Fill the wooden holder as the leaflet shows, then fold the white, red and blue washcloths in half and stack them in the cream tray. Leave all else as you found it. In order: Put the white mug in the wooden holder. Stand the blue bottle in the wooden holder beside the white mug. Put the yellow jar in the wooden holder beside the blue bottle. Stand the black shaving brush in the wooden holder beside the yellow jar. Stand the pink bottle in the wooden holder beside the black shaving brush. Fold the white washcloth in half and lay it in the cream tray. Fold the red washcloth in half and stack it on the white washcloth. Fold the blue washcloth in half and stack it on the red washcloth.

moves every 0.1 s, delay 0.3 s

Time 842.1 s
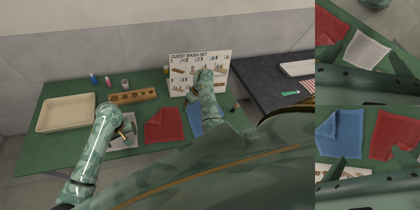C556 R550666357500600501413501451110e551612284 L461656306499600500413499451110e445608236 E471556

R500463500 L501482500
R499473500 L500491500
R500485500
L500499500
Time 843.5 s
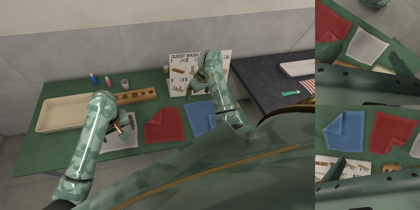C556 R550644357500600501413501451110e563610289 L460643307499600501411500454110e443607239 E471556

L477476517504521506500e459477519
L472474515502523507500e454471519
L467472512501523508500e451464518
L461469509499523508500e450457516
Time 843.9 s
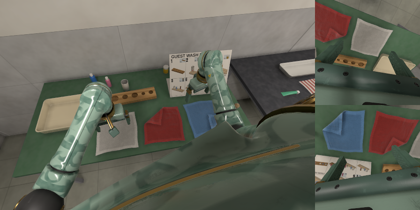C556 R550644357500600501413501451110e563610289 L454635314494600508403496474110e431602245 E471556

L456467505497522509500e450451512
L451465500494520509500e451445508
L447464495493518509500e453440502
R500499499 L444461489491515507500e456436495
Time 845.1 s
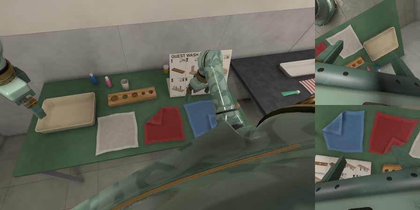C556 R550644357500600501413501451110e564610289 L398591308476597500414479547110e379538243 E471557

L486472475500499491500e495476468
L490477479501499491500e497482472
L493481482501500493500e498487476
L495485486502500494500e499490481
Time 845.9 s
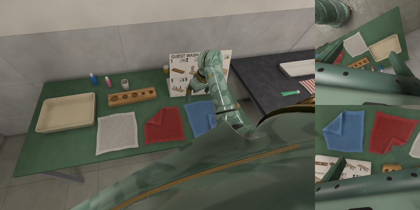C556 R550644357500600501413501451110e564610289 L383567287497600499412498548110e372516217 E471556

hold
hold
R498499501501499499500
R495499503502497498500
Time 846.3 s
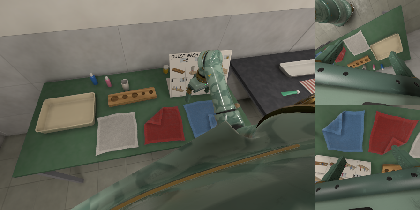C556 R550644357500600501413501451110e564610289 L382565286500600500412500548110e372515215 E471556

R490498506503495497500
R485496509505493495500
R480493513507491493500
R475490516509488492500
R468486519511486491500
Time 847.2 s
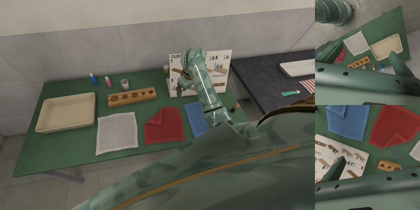C556 R538639365513598517426520436110e555610292 L382565286500600500412500548110e372515215 E471556

R433438524527478485500e461491507
R424423519531477485500e460488506
R425408512535478484500e464485509
R461397512536490481500e480482520
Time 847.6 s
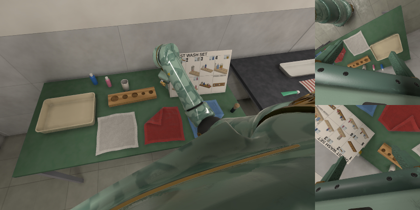C556 R517624376522585547452551429110e543607296 L382565286500600500412500548110e372515215 E471556

R506390514537504479500e499479533
R534393511537513476500e513479538
R542404502536518471500e520481534
R540414490535522468500e523482530
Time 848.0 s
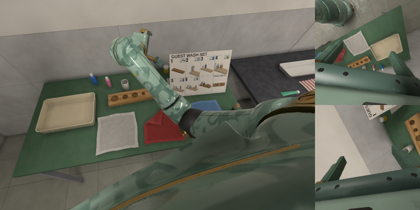C556 R491588382522548585486588454110e529601301 L382566286500600500412500548110e373515215 E471556

R534417477536525467500e525482528
R525421463537527468500e526481526
R517428451538529470500e527478525
R509439441539530471500e528476523
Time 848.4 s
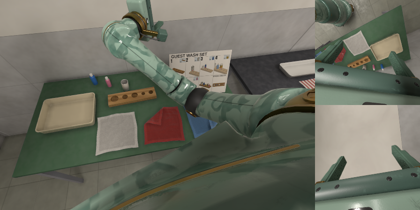C556 R504547383549488586520598503110e534593314 L382565286500600500412500548110e372515214 E471556

R501453434540531473500e530476521
R493469430541531475500e530475519
R486488429542531477500e530474517
R482507432544529479500e531473515
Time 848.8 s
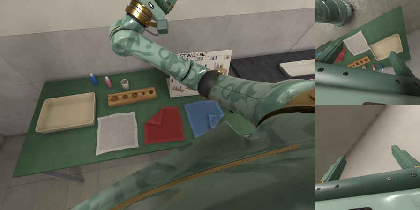C556 R511518363556428541566569532110e545584325 L382566286500600500412500548110e372515215 E471556

R481525439545528481500e532473512
R482541449545526482500e532473509
R486554461545523483500e532474506
R492565473544520484500e532474504
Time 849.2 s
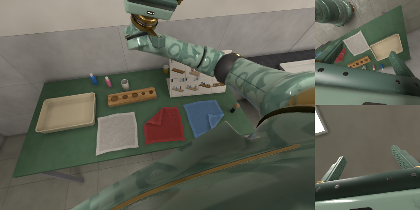C556 R505512334530409471594523524110e557574332 L382566286500600500412500548110e372515215 E471556

R495563476548518493500e523469506
R496555478553513505500e512461509
R497548486556506512500e507456509
R501547500556501514500e505457507
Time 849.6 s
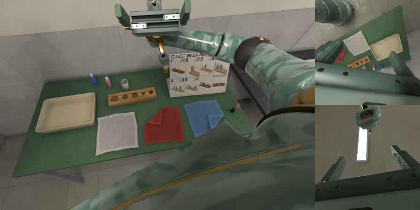C556 R498533317492443418600492496110e570564335 L382566286500600500412500548110e372515215 E471556

R506544515554497514500e506458504
R512539528550493513500e507462501
R515532537547490511500e508464498
R517524543544488509500e508467497
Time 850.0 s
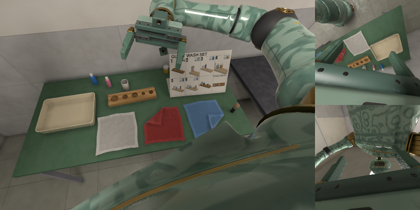C556 R498555312483513402598514485110e574548338 L382566286500600500412500548110e373515215 E471556

R517517546540488506500e510471495
R518509547536487504500e510475494 L500500499
R518502546533487502500e508477494
R518497543529488500500e507479494
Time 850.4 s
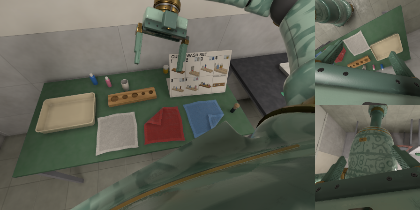C556 R503569326487569429594532514110e577533337 L382566286500600500412500548110e372515215 E471556

R517494539526489499500
R516493534522490498500
R513492529518492498500
R511491523514494498500
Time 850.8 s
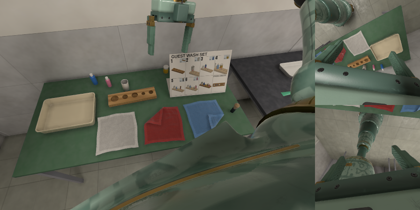C556 R510570345493594467587522544110e580523335 L382566286500600500412500548110e372515215 E471556

R509492517511495498500
R506494511507496498500
R503497505504498499500
hold
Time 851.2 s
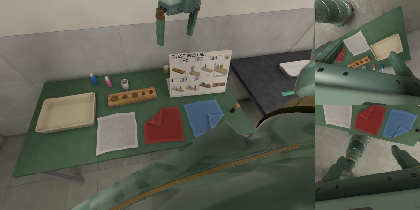C556 R516567358498600493581506558110e583519333 L382566286500600500412500548110e372515215 E471556

hold
hold
hold
hold
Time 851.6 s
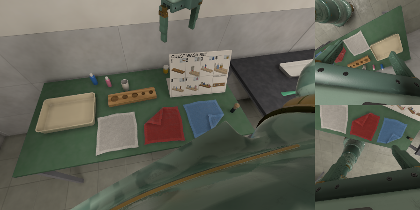C556 R518566361500600500579500562110e584517332 L382566286500600500412500548110e372515215 E471556

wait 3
R501502499 L500502500
R501505499e500505500 L500505500e499508501
R500509500e500511500 L501509499e499514501
R500513500e499516500 L500513499e500517500
R500516500e500519501 L500516500e500519501
R500519499e500521501 L500520500e499522501
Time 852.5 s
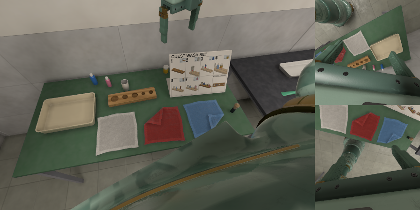C556 R518566361500600500579500561110e584518332 L382566286500600500412500548110e372515215 E471556

R500523499e500523501 L500523500e499524501
R500526500e500526501 L501526499e499527501
R500527500e500528502 L501527499e498528501
R501523500e500524501 L500523500e499524501
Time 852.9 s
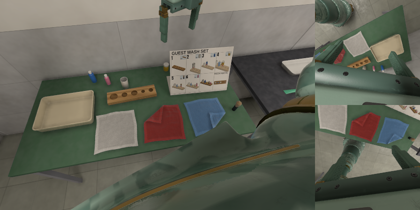C556 R518566361500600500579500561110e584518332 L382566286500600500412500548110e372516215 E471556

R501521499e500522501 L500521500e499522501
R500519499e500521501 L500518500e499521501
R500518499e499520501 L500518499e499520501
R500519500e500521501 L500520499e499521501
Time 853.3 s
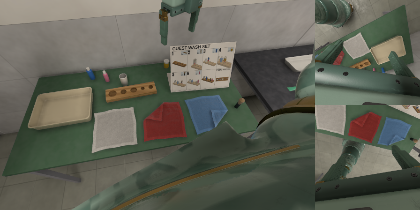C556 R518568361500600500579500561110e584520332 L383568286500600500412500548110e372518214 E471556

R500520500e500521501 L500520499e499521501
R500520500e500521501 L500519500e499520501
R501519500e500521501 L500519500e499520501
R501519500e500521501 L500520500e499521501
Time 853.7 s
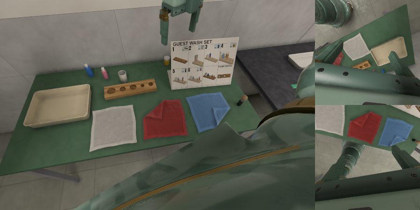C556 R518568360500600500579500562110e585520332 L383568285500600500412500548110e371519214 E471556

R500520499e499521501 L500519499e499522501
R500522499e499523502 L500521499e499524501
R500523500e500525502 L500523500e498525501
R500522500e500524502 L501523500e498523502
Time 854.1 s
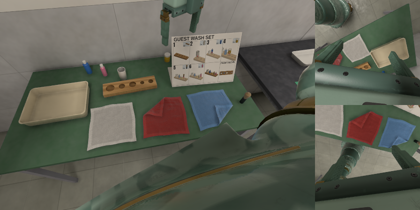C556 R519568360500600500579500561110e585521332 L383568284500600500412500548110e371519214 E471556

R500521500e500522502 L501521500e498521502
R500519499e500520502 L500518500e499519501
R500518499e500521502 L500518499e499521501
R501521500e500524502 L500521499e498524501
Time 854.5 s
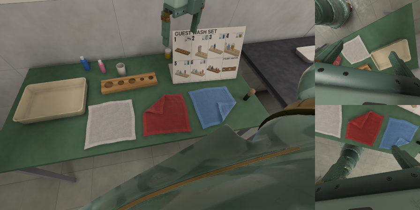C556 R519568358500600500579500562110e586521332 L384568283500600500412500548110e371520213 E471556

R501523500499500500500e500525503 L500524500499500500500e498525502
R500524500e500525503 L500524500e498525502
R500523500e500525503 L501523500e497525501
R500521499e500523503 L500521499e497523500
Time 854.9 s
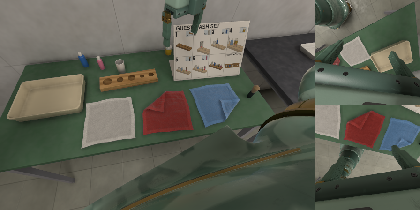C556 R520567357500600500579500561110e587521331 L385567282500600500412500548110e371520211 E471556

R500517499e500519502 L500518499e498519500
R500518500e500521503 L500518499e498520500
R500520500e500523503 L501520500e497523500
R500521500e500523503 L500520501e497523501
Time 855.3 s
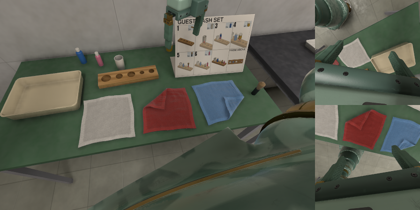C556 R521568355500600499579500561110e588523330 L386568280500600499412500548110e371521210 E471556

R501521500e501524503 L500522500e497523501
R501520499e501524503 L500520499e497522500
R500521499e500524504 L500521499e497523500
R500523499e500525504 L500522500e496526500
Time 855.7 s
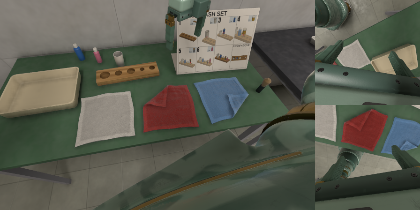C556 R522567353500600499579500562110e589523329 L387567278500600499412500548110e371521209 E471556

R500523500e500526504 L500522500e496526501
R500521500e501525504 L501521500e496524501
R501518499e500522503 L501518499e497520500
R501515499e500519503 L500515499e497519500
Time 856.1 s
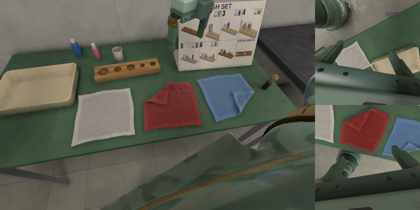C556 R524567351500600499579500562110e591524328 L388567276500600500412500548110e371522206 E471556

R500512499e500519504 L500512499e497519500
R500509499e500515503 L501509499e498514502
Re500509502 L501505499e499507501
R501500499501500500500 L501501499501500500500e499504498
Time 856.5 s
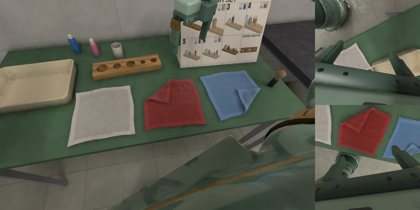C556 R525567348500600499579500561110e593525327 L390567273500600500412500548110e372522204 E471556

hold
hold
hold
hold
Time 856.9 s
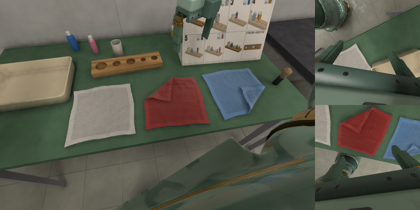C556 R526564346500600500579500561110e594525326 L391564271500600500412500548110e372522202 E471556

E504499
E524496
E554492
E584487
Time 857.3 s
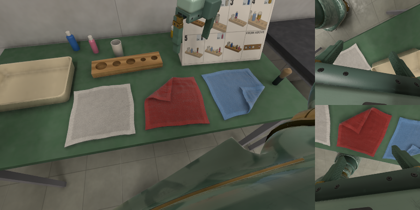C556 R526565346500600500579500562110e594525326 L391565271500600500412500548110e372522202 E471556

E599485
E592486
E565490
hold
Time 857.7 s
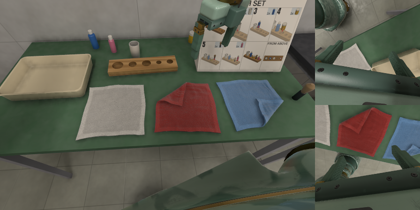C555 R545565340500600500588500547110e609525309 L399565289500600500422500562110e369523224 E481555

hold
hold
hold
hold
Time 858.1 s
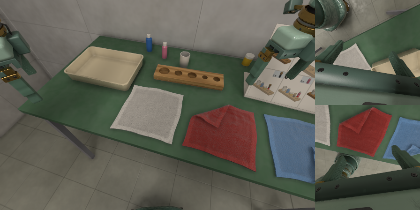C552 R577566320500600500598500517110e627526270 L422566317500600500445500584110e373524265 E499552

hold
L497505501500496500481
L493511504500491500500
L486522507500483500500
L480532510500476500500
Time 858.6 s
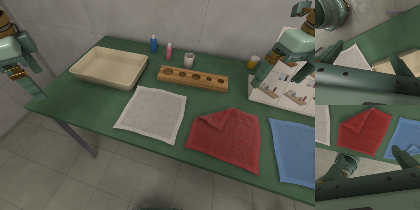C552 R578566318500600500599500516110e628526268 L423566319500600500446500584110e374524268 E500552

L475541513500470500500
L473545515500467500500
L471547515500465500500
L471546515500465500500
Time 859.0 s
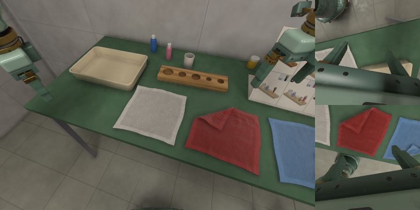C552 R578566319500600500599500516110e628526268 L417577322500600500426500567091e372527266 E500552

L473543514501467500500
L477537512501472501500
L484527509501480501500
L490516506501487500500
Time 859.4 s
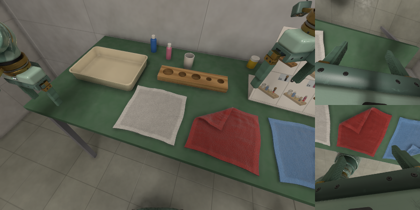C552 R578566318500600500599500516110e628526268 L405596328501600499403501523091e371534265 E500552

L496507503
L499502500500498500500
hold
hold
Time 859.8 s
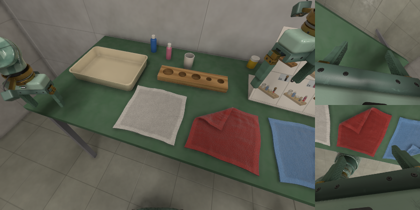C552 R578566318500600500599500516110e628526268 L399607332500600500400500497091e372538266 E500552

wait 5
L500499499 B501500498
B503502493
B505504486
B508506479
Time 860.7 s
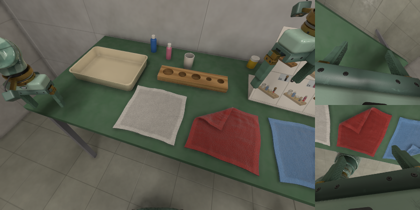C552 R578566319500600500599500516110e628526268 L399607332500600499400500496091e372538267 E500552

B512508471
B515510464
B517512457
B520514451
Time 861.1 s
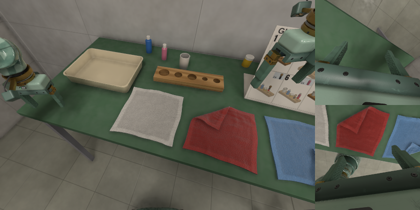C552 R578566319500600500599500516110e628526269 L399607332500600500400500496091e371538265 E500552

B522515445
B524516440
B526517436
B528518433
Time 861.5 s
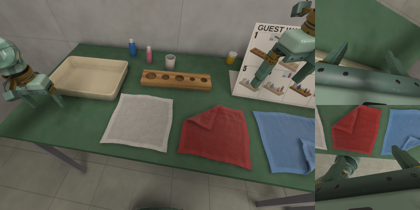C552 R578566319500600500599500516110e628526270 L399607332500600500400500496091e371538263 E500552

R500500500 B529518430
B529518428
B530519427
B530519426
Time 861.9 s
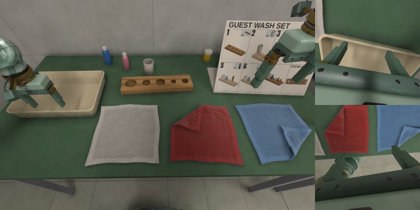C552 R578566319500600500599500516110e628526270 L399607332500600499400500496091e371538262 E500552

B530519427
B529519428
B528519431
B527517433
